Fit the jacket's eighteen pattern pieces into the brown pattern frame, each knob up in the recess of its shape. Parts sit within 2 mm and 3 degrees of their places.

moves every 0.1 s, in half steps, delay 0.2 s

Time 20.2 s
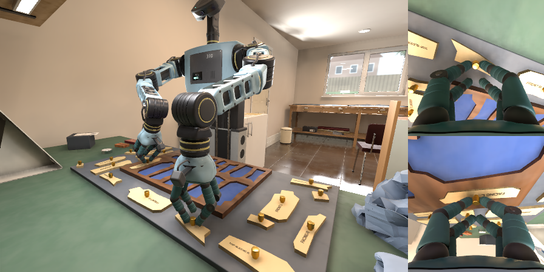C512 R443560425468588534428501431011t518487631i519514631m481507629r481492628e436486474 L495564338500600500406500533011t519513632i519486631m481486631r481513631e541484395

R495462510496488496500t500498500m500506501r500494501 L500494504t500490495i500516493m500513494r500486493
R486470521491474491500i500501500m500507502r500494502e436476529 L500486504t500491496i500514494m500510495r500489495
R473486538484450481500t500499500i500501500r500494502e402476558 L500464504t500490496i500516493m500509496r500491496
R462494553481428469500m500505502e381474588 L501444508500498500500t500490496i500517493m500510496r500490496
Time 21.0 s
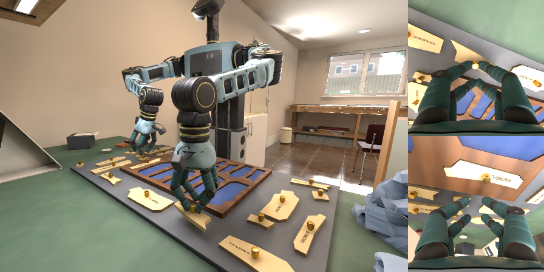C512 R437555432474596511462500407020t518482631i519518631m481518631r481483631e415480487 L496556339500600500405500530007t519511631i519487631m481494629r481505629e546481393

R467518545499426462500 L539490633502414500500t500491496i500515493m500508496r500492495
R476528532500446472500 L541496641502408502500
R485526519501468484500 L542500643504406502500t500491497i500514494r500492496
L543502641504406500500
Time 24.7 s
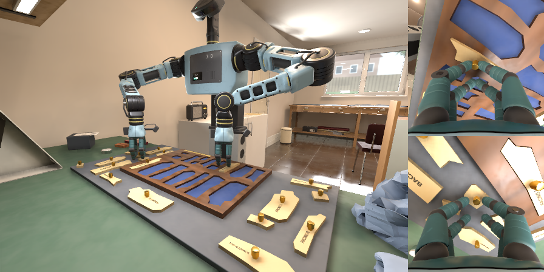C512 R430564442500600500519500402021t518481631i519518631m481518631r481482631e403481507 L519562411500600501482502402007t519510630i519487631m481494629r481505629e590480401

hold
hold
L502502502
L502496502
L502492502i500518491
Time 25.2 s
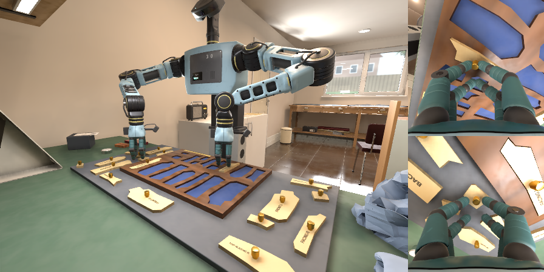C512 R430564442500600500519500402021t518481631i519518631m481518631r481482631e403481507 L519562411500600501482501402007t519510630i519487631m481494629r481505629e590480402

L502488502
L500488502
hold
hold
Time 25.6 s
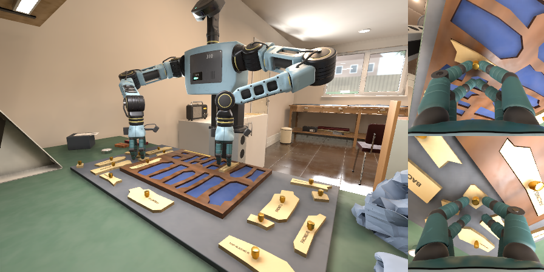C512 R430564441499600500519500402021t518481631i519518631m481518631r481482631e403481507 L519561411500600502482501402007t519511631i519488630m481494629r481505629e591479402

hold
hold
L502500504496500502500
L502500504492502503500
L502506506492502503500i500516493m500509496r500491496
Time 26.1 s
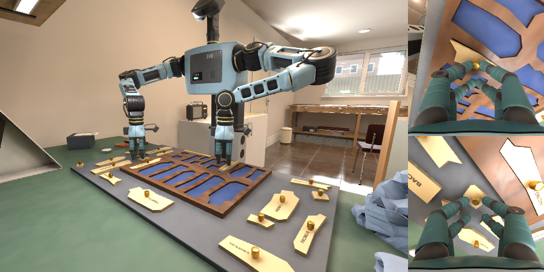C512 R430564441499600500519500402021t518481631i519518631m481518631r481482631e403481507 L519560411499600502482502402007t519511631i519488630m481494629r481505629e591479402

L500510504
L500512502
L500510502
L500506502
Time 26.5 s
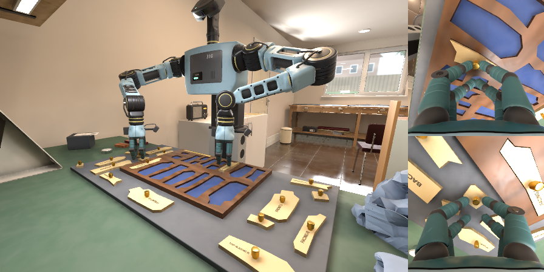C512 R430564441499600500519500402021t518481631i519518631m481518631r481482631e403481508 L519561411498600498481498402007t519511631i519488630m481494629r481505629e591479402

hold
hold
L500500502
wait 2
Rt500506499i500496500m500495500r500504500 L500498502t500495498i500508497m500504498r500496498
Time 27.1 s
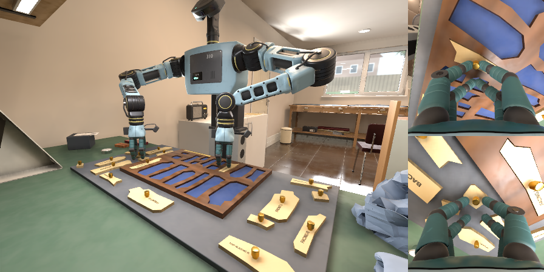C512 R430564441499600500519500402021t518481631i519518631m481518631r481482631e403481507 L519562411498600498481498402007t519511631i519488630m481494629r481505629e591480402

L500496502t500501500i500501500m500499500r500499500
R502500502t500506500i500496500m500495500r500504500 Lt500502500i500498500m500498500r500502500
Rt500504500i500496500m500495500r500504500 L500492502t500504500i500496500m500496500r500504500
Rt500503500i500496500r500504500 L500476502t500506500i500493500m500493501r500509501
Rt500502499i500496499m500496499r500503499 L502462498m500492501r500509501
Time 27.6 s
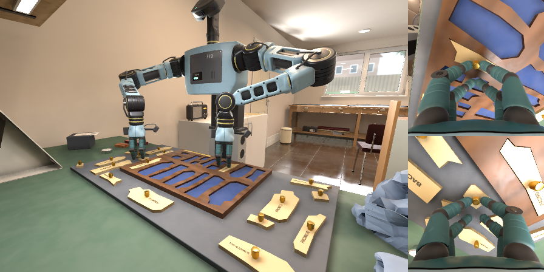C512 R430564441499600500519500402012t518487631i519515631m481514631r481485631e403481507 L519562411498600498481498402011t519513631i519487631m481492629r481506629e591480402

R500494502t500506497i500490496m500491496r500508496 L509462481500496500500t500503500i500498500m500493501r500508501
R500486502t500510495i500485493m500487493r500513493 L515472459500492500500m500495501r500505501
R500466502i500485493m500488494 L530484419500484500500i500501500r500503501
R502448502500498500500t500510496i500484493m500490495r500510496 L541492386500478500500
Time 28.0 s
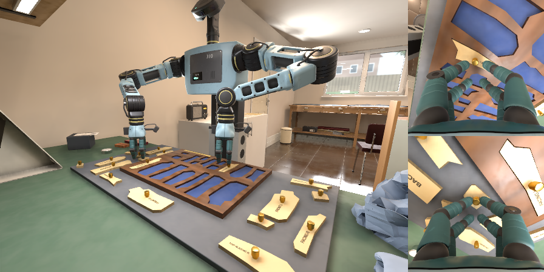C512 R431564441500600500519500402009t518488631i519513631m481509630r481490630e403481507 L519557410498600498482498402022t519519631i519481631m481485630r481515630e592478402

R514442501500486500500m500491496 L551496361500474500500
R528446498500470500500e497472488 L554498351500470498500r500501500
R556464494502444500500 L556498349500470498500
R577480490502422500500 L556498349500470498500
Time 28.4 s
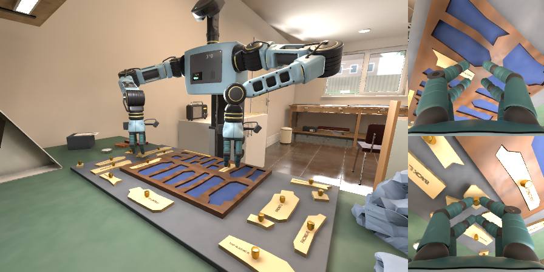C512 R431557441499600500521500402007t518489630i519513631m481505628r481493628e402479508 L525556395498600498492498400021t519519631i519482631m481482631r481518631e597473404

R595492488502406500500 L556498349500470500500
R604496490500398498500 L556498347500470500500
R608498491500396498500e535496437 L556498349500470498500
R608498493500396498500 L556498349500472498500
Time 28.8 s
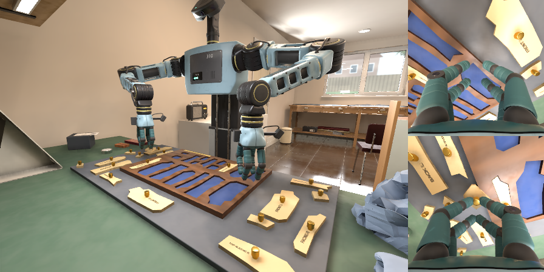C512 R442553440499600500555501416007t518489630i519513631m481505628r481494628e403476503 L534556370499600500509500400021t519519631i519482631m481482631r481518631e597472404

R608500495500398500500 L554498353498472498500
R604500498500402500500 L551500359498472498500
R586506499500420500500 L541512386498476498500
R562514501500440498500 L532524419498482498500
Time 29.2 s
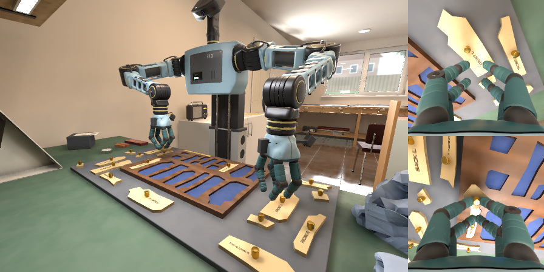C512 R459553438499600500592501460007t518489630i519513631m481505629r481494628e409476492 L543556345499600501525501403021t519519631i519482631m481482631r481518631e590475400

R536530503500466498500 L519524456
R516540505
R504534506500494500500
hold
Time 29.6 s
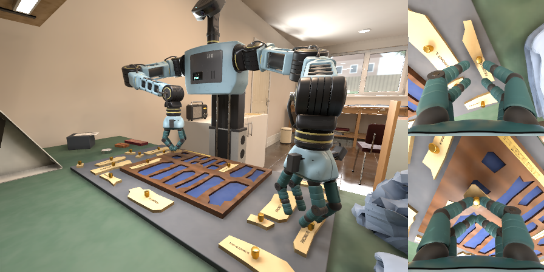C512 R471555437499600500600501498007t518489630i519513631m481505629r481494628e415477486 L549559329499600501536502407021t519519631i519482631m481482631r481518631e578480396

L500500502
hold
hold
hold
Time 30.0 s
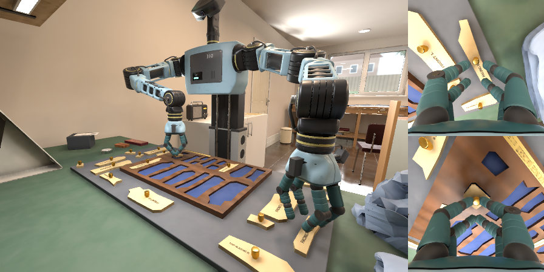C512 R471559438499600500600501500007t518489630i519513631m481505629r481494628e417480485 L549560328500600500536500407021t519519631i519482631m481482631r481518631e577480395

R500502504498498496500 L500512504
R500504504497496492500 L502524504
R500510504 L502528504
R498512502 L500520502
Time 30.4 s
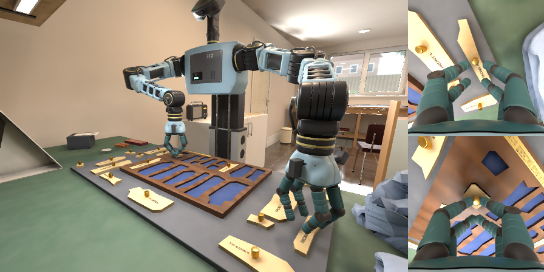C512 R471560438500600500600500501007t518489630i519513631m481505629r481494628e416480486 L549561328500600500536500407021t519519631i519482631m481482631r481518631e576481395

R498514502 L498510502
R498512504
L500500504
hold
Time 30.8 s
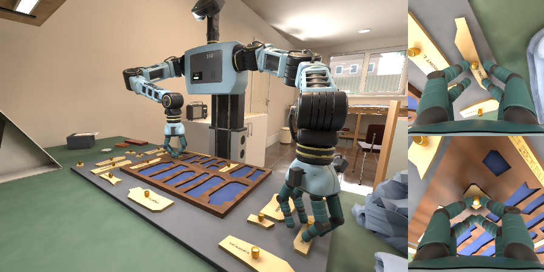C512 R471562438503600499600497502007t518489630i519513631m481505629r481494628e416481487 L549564328500600500536500407021t519519631i519482631m481482631r481518631e574482395

R500500502
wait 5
Rt500509497i500483492 L498496506
hold
hold
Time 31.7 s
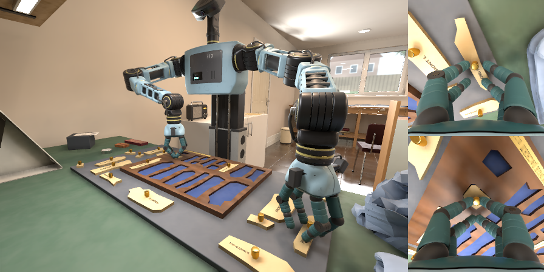C512 R471562438503600499600497502007t518489630i519513631m481505629r481494628e416481487 L549565328500600500536500407021t519519631i519482631m481482631r481518631e574483395

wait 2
Rt500505498i500492497m500495498r500504498 L500496504t500495500i500504500m500504500r500495500
R500498502t500499500i500499500m500500501r500499500
R500496504t500498500i500502500m500502500r500498500 Lt500495500i500504500r500495500
R500492504t500496500i500504500m500504500r500496500 Lt500495500i500504500m500504500r500495500
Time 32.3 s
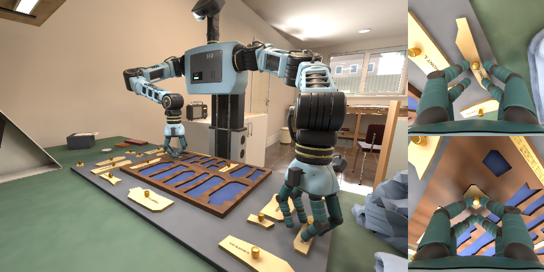C512 R471562438503600499600497502008t518489631i519512631m481505629r481494628e416481487 L549564328500600500536500407020t519518631i519482631m481483631r481518631e575482396

R498478502t500495500i500506500m500508500r500494501 Lt500496500i500504500m500504500r500496500
R496464500t500495500m500509501r500493502 L500496504t500498499i500502499m500502499r500497499
R485462489496500500500i500502500m500508502r500493502 Lt500495497i500508496m500507497r500493496
R470470472494502500500 Lt500491496i500514494m500512495r500488494
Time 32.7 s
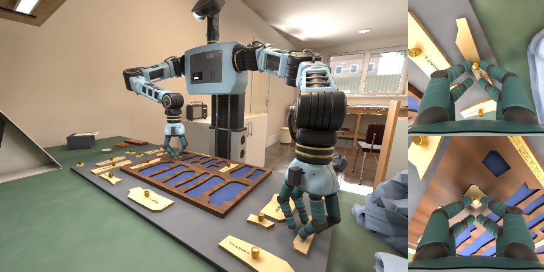C512 R471561438503600499600497502015t518485631i519516631m481509629r481490629e416481487 L549564328500600500536500407010t519512632i519486631m481488631r481512631e575482396

R446482446490506501500m500503501r500496501e490480503 L500492504t500490496i500516493m500512494r500487494
R422490422486510501500 L500484502m500510496
R404492405482510501500m500502500 L500464502t500490496e510480497
R396494398478512502500 L498446504500502500500
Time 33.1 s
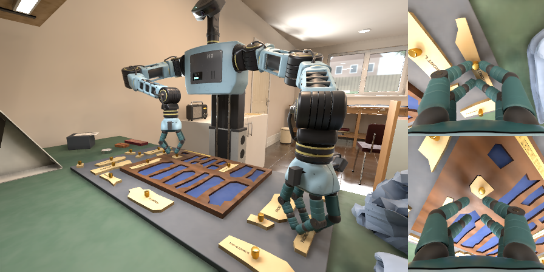C512 R467556434503600497600497501021t518482631i519519631m481517631r481483631e414478488 L549564328500600500536500407008t519511630i519488630m481493628r481506628e575482396

R394494398478512504500 L489438515500514500500
R394496398478512504500 L476444530500532500500
R396496398478512506500 L456460552500560500500
R396496398476512506500 L439478569500584500500
